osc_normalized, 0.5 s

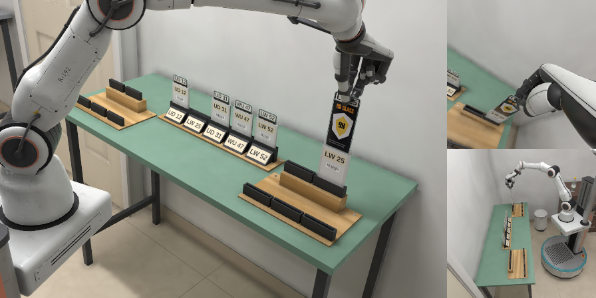R 508 -577 326, 10 -3 -99, 94 -34 10, 0, tips 21 58 176, 33 73 178, 10 74 177, -13 57 89, -29 54 77. Base. Camera -580 -690 770, 81 32 -50, 39 -92 5

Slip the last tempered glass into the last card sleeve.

[-0.014, 0.003, -0.318, -0.007, -0.002, 0.000, 1.00, 0.000, 0.000, 0.000, 0.000, 0.000, 0.000, 0.000, 0.000, 0.000, 0.000, 0.000, 0.000, 0.000, 0.000, 0.000, 0.000, 0.000, 0.000]
